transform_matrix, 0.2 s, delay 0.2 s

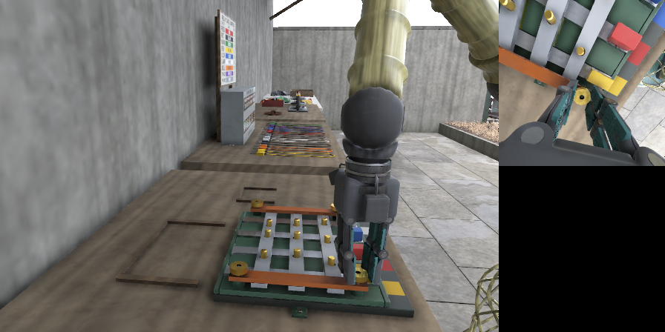R 669 176 74, 0 1 -100, -100 8 0, 25. Base. Camera 907 664 373, -13 -96 -26, -99 13 1
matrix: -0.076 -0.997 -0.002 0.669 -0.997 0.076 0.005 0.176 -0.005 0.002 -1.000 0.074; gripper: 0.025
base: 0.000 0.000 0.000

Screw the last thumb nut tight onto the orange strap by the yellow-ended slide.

matrix: 0.556 -0.831 -0.004 0.668 -0.831 -0.556 0.003 0.177 -0.005 0.002 -1.000 0.074; gripper: 0.038
